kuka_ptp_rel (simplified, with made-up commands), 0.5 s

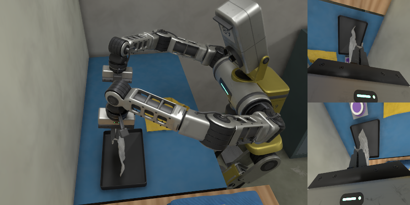R joints 108 13 -82 60 -84 100 -36, 549 -56 1048, 15 9 -98, -99 9 -14, 2. L joints 119 24 -107 58 -63 91 -62, 570 161 1048, 13 -12 -98, 99 -9 14, 2. Torso joints 308. Base. Camera 555 768 1724, -14 -74 -66, -98 19 0

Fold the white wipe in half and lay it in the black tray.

R: PTP_REL {A1 -0.33, A2 -4.09, A3 -1.48, A4 -10.32, A5 -4.02, A6 -4.22, A7 -7.39}
R: GRIP(3.1)
L: PTP_REL {A1 -3.06, A2 -5.48, A3 0.52, A4 -11.23, A5 -2.56, A6 -3.20, A7 -5.79}
L: GRIP(3.0)
